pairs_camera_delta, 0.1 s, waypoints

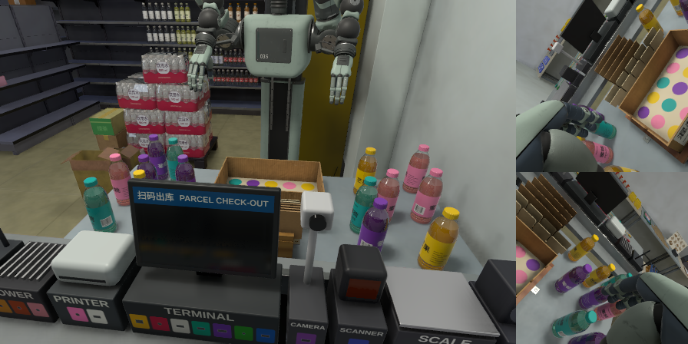R -168 -278 925, 0 87 49, -26 48 -84, 81, tips 13 -10 103, 18 89 104, 3 90 105, -11 90 102. L 233 -231 887, 0 87 49, 26 -48 84, 81, tips 13 10 103, 18 -89 104, 3 -89 105, -11 -90 102. Base. Camera 468, 0 -87 -49

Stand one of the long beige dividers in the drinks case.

R: position x=+0 y=+0 z=+0 rotation rx=-0.1 ry=+0.0 rz=+0.0 | L: position x=+0 y=+0 z=+0 rotation rx=-0.1 ry=+0.0 rz=+0.0 | base forward=+71 left=-22 turn_left=+3.7
